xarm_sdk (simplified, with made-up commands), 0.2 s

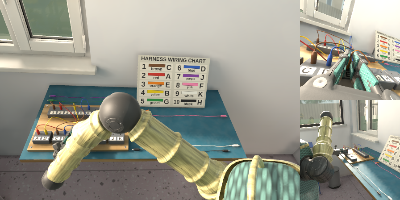R 798 -109 74, 49 -87 0, -87 -49 -1, 11. Base. Camera 204 245 931, 37 -62 -69, -81 -58 10
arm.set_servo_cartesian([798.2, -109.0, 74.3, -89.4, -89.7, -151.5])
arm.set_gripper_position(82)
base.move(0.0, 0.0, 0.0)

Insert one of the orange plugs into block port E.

arm.set_servo_cartesian([798.4, -109.1, 74.1, -91.6, -89.7, -149.3])
arm.set_gripper_position(196)
base.move(0.0, 0.1, 0.0)
